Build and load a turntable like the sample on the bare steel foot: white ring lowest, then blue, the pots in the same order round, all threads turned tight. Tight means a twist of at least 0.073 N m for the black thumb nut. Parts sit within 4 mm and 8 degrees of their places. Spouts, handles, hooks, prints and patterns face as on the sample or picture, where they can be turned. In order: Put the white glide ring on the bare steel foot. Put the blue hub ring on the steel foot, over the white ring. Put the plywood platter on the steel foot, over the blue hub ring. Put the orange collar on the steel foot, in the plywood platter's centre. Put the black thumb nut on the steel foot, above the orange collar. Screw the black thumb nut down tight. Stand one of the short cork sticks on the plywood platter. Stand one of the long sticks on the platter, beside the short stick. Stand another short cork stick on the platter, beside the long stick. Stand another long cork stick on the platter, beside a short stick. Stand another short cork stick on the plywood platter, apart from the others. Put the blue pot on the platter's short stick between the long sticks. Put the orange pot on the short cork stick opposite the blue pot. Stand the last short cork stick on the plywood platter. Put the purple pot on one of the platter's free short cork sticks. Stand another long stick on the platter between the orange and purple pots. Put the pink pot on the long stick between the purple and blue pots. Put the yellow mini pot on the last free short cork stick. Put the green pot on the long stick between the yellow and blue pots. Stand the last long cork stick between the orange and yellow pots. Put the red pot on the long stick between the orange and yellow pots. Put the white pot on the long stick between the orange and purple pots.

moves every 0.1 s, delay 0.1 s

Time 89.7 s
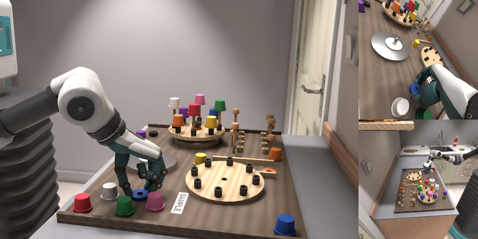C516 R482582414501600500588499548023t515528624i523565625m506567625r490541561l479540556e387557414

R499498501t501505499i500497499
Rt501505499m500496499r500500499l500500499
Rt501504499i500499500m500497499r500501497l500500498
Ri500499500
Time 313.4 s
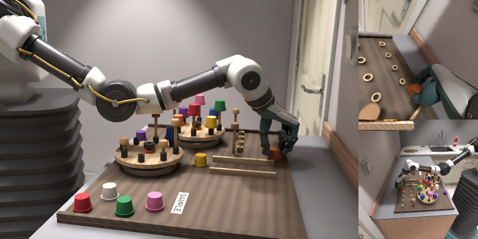C516 R564580465500600500595500531025t515525624i524564626m506565626r491540566l478539559e464547464

Rt501506499l501500497
R499497500r500500497
R498492498r500500497l500500498
R497485495l500501498
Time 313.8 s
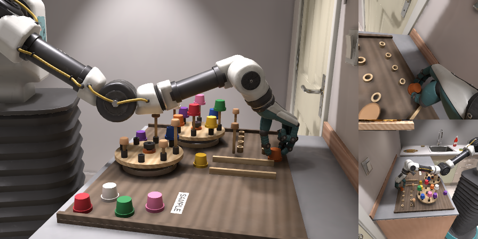C516 R564580465500600500595500531024t515527624i524565626m506565625r490540563l479539556e464547464

R495475490500501500500
R492467483500502500500t500505499r499501498
R488462476500502500500
R486461472500502500500
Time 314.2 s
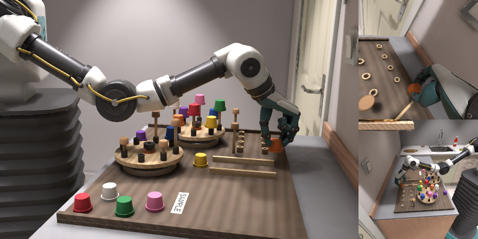C516 R562569459500600500596500529024t515527624i524565626m506565625r490541560l479540554e464546458

R487463471500503500500t500506499
R488469474500503500500i500497499r500501499l500500499
R490478481
R494486489
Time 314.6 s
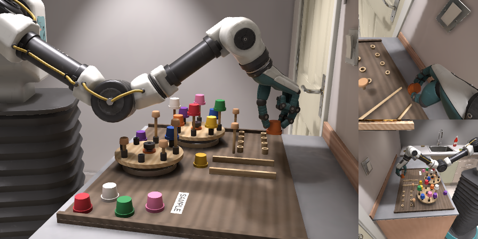C516 R556555447501600500597499525024t515526624i524565625m506565625r490541559l478541554e465544450

R497492495
hold
hold
hold
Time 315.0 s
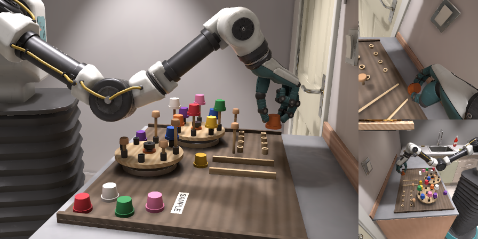C516 R555552444500600500597500525024t515526624i524565625m506565625r490542559l478541554e465543449

B500502499
B499508494
B498517488
B498526481
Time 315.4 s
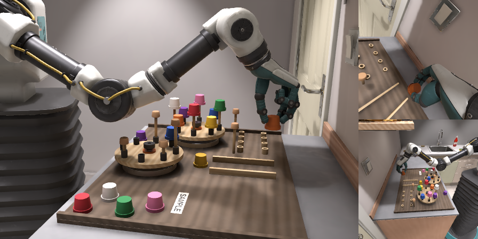C516 R554553444500600501597500524024t515526624i524565625m506565625r490542559l478541554e463544451

B497534476
B497541471
B497548466
B497553461
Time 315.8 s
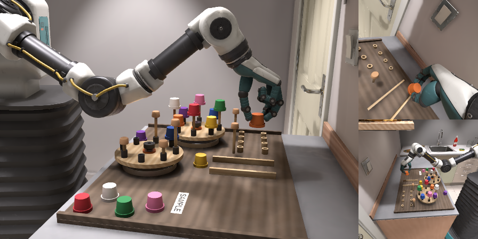C516 R544552448500600500599500515024t515526624i524565625m506565625r490542559l478541554e454544462

B496558458
B496561456
R498498501500501500500 B496564454
B496565453
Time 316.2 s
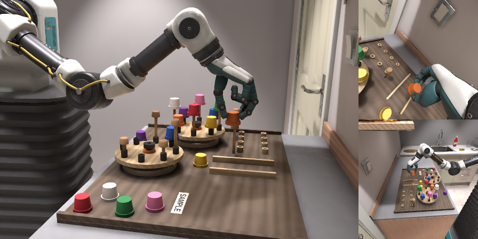C516 R530552453500600500600500501024t515526624i524565625m506565625r490542559l478541554e443544479

B496565453
B496563454
B497559457
B497555460
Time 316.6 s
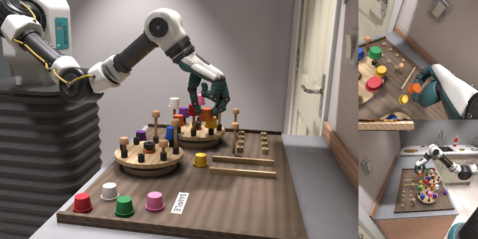C516 R516552462500600500599500487024t515526624i524565625m506565625r490542559l478541554e434544499

B496551463
B496544468
B497538473
B498530478
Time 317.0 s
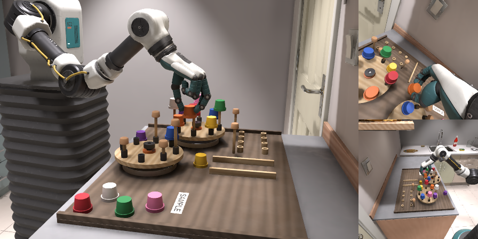C516 R507552468500600500597500477024t515526624i524565625m506565625r490542559l478541554e428544513

R500499500 B498522484
B499513490
hold
hold
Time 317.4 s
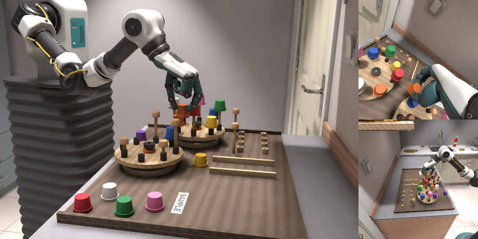C516 R504552470500600500596500474024t515526624i524565625m506565625r490542559l478541554e427543518

hold
hold
hold
hold
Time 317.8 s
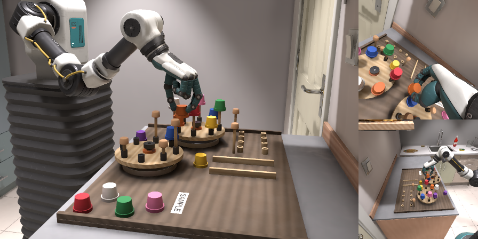C516 R504552470500600500596500474024t515526624i524565625m506565625r490542559l478541554e427544518

hold
hold
hold
hold
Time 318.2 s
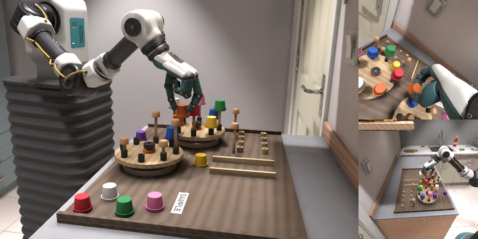C516 R504552470500600500596500474024t515526624i524565625m506565625r490542559l478541554e427544518

R495496498
R489494494500501500500
R480492488500502500500
R473491482500503500500
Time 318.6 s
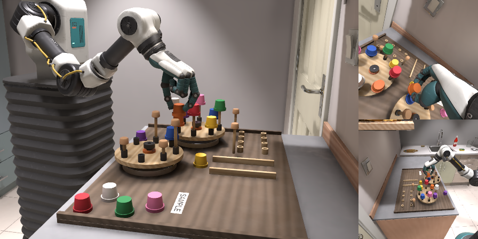C516 R500551467500600500596500472024t515526624i524565625m506565625r490542559l478541554e424544515

R467494477500503500500
R463498474500503500500
R462503474500504500500
R463505474500504500500
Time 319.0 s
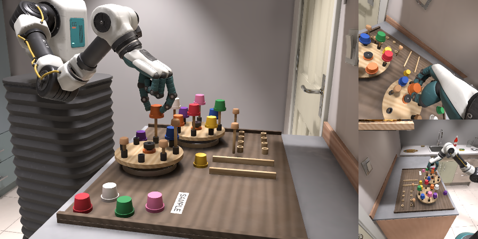C516 R484551455500600500594500467024t515526624i524565625m506565625r490542559l478541554e410545505

R466507476500503500500
R470508479500503500500
R478506486
R486503492500501500500
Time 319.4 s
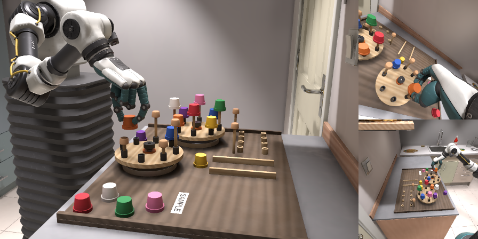C516 R471555446500600500593500463024t515526624i524565625m506565625r490542559l478541554e395544498

hold
hold
R500498502
R499498501
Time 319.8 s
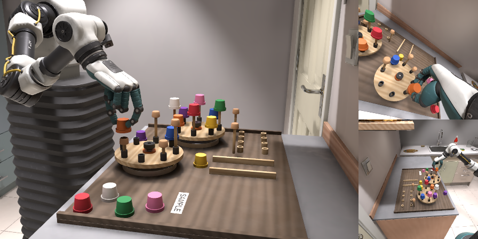C516 R470555445500600500593500463024t515526624i524565625m506565625r490542559l478541554e393544498

hold
hold
Rt500507498m500498499
hold
hold
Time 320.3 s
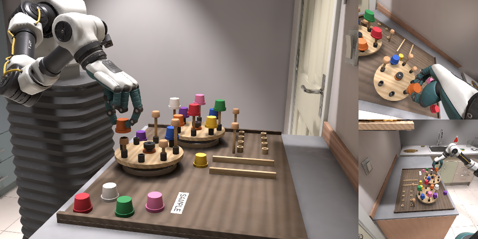C516 R470555445500600500593500463024t515527624i524565625m506566625r490542559l478541554e393544497

R500502502
R500506501
R499510501
R499512501
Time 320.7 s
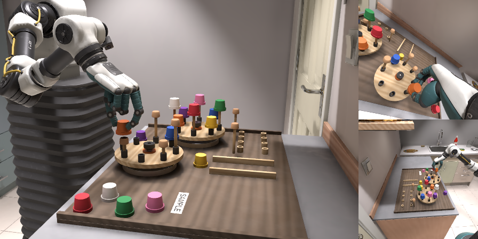C516 R470557445500600500593500463024t514527624i524565625m506566625r490542559l478541554e392545498

R500512501
R500510502
R499508502
R499505501
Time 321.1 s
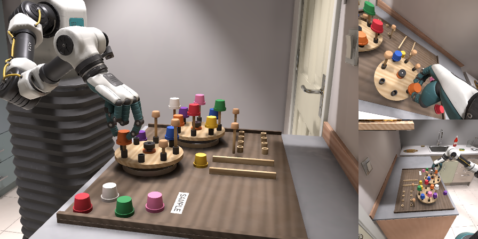C516 R470563445500600500593500463024t514527624i524565625m506566625r490542559l478541554e391547499

R499502501
R500501501t501505499
Rt500502500i500499500m500499500
R499497502t500499500i500501500m500501500
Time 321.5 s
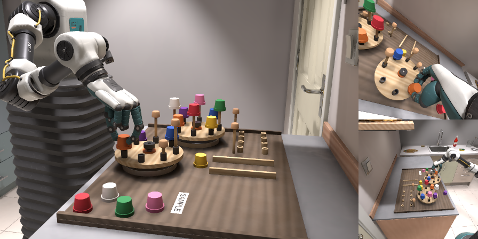C516 R470565445500600500593500463024t514527624i524565625m506566625r490542559l478541554e391548499

R499497502t500497500i500503500m500504500
Rt500495500i500505500m500505500
Rt500493500i500508500m500507500r500500502l500499502
Rt501496500l501498503
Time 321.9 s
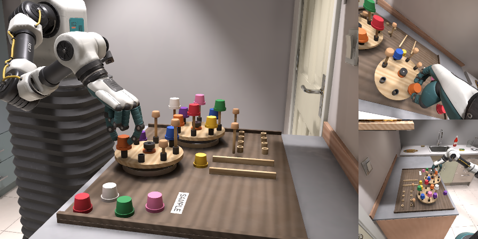C516 R470565445500600500593500463032t514523624i524569625m506570625r490542559l478541554e391548499

Rl501498503
R500497501i499501500r500500502l501499503
R501492502r500500502
R503486505t500503500i499496500m500496500r500499505l500501503
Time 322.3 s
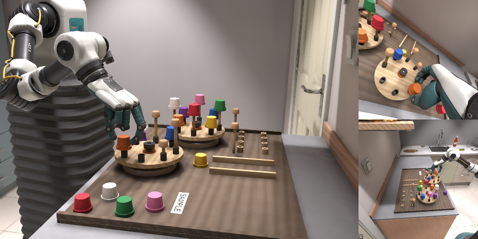C516 R470565445500600500593500463039t515520624i524574625m506575625r490541562l479538557e391547499

R510478511t500505500i500498500m500498500r500499503l500501501
R518472517t500503500i500497500m500496500r500499502l500500501
R527472525t500503500i500498500
R533475531t500499500i500499500m500499500
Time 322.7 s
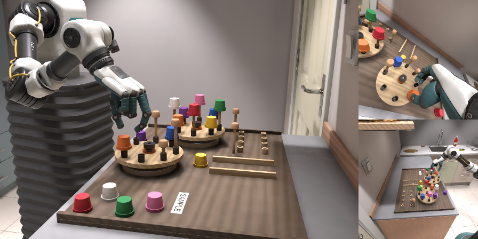C516 R476555449500600500593500463033t515524624i523571625m506571625r490540566l479539559e402546502

R536478534
R537480534t500499500
R538485535
R539490536499501500500
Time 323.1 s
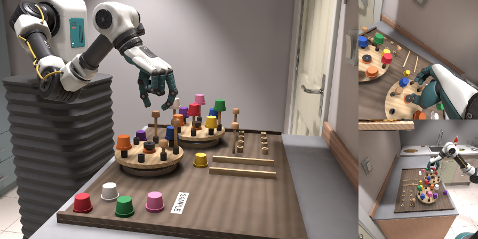C516 R493547464500600500593500463033t515523624i523570625m506571625r490540566l478539559e422544514

R539493536
R540495537
R540496537
R541497537
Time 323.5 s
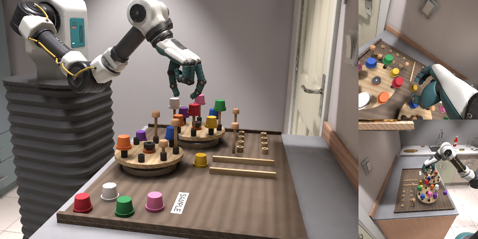C516 R510545479500600500593500462033t515523624i523570625m506571625r490540566l478539559e437540529

R540497536
R539499536
R537502535
R536507533
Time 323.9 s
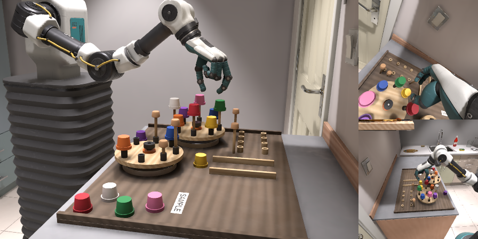C516 R529545494500600500593500462033t515523624i523570625m506571625r490540566l478539559e447532541

R531518528
R524528523
R517535517
R511536512500500500500
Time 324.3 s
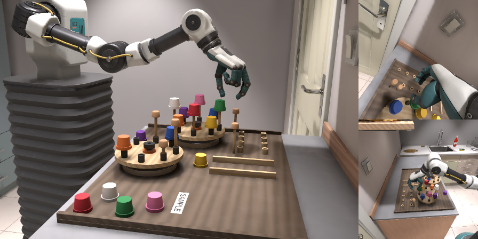C516 R541555505500600500593500462033t515523624i523571625m506571625r490540566l478539559e450529548

R506529507
R503517504
R500507503
hold
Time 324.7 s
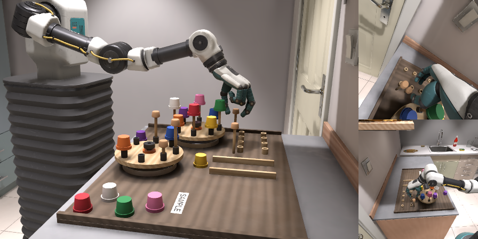C516 R544566508499600500593501462033t515523624i523571625m506571625r490540566l478539559e450530549

R499498502
hold
hold
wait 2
R499505501500503499500
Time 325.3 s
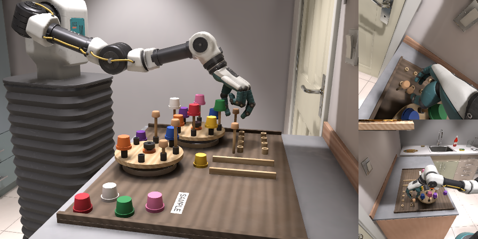C516 R544566508500600500593500462033t515523624i523571625m506571625r490540566l478539559e450530549

R499511501500505499500
R499514502500504500500
R499512502500503500500
R499510502
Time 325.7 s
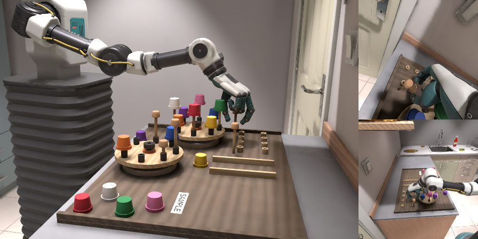C516 R544572508500600500590500457033t515523624i523571625m506571625r490540566l478539559e450532550

R499506501t500504500i500495500m500495500
R499503501
R499501501t500504500i500495500m500495500
R499500501t500504500i500495500m500495500
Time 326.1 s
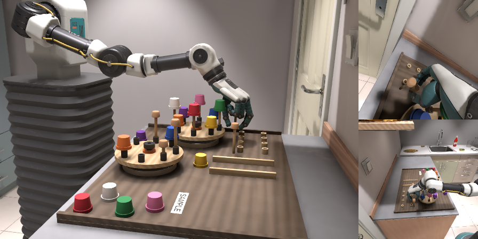C516 R544575508500600500590500456024t515527624i523566625m506566625r490540566l478539559e449533550

Ri500495500m500495500
Rt500504500i500495500m500495500
Rt500504500i500494500m500494500
Rt500504500i500494500m500495500
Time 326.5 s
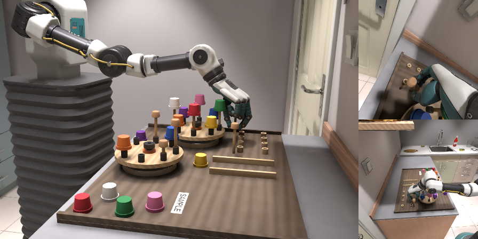C516 R544575508500600500590500456015t515530624i524560626m506560626r490540566l478539559e449533550

Rt500501500i500499500m500499500
Rt500506498i499498498m500498498
Rt501511497i499497498m500497498r500500497l501501498
Rt501512496i499495498m500495497
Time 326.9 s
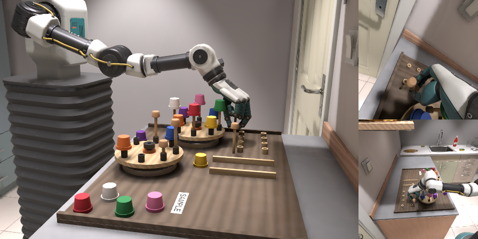C516 R544575508500600500590500456013t515531624i524559625m506559625r490540565l479539559e449533550

Rt501511497r500500497l501501497
R499497502i499493498m500494498r500500497
R499492501l500500498
R499484500r500500497l500500498
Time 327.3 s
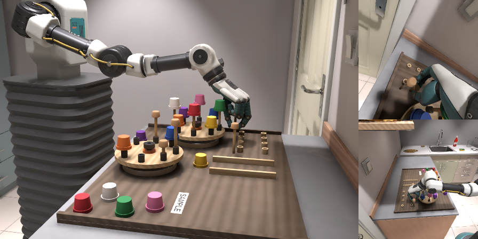C516 R544574508500600500590500456012t515532624i524559625m507559625r490540561l479540556e449532550

R498471500
R497460500t501511497i499494498r500501497l500501498
R495452499
R492448497500501500500r500501498l500501498
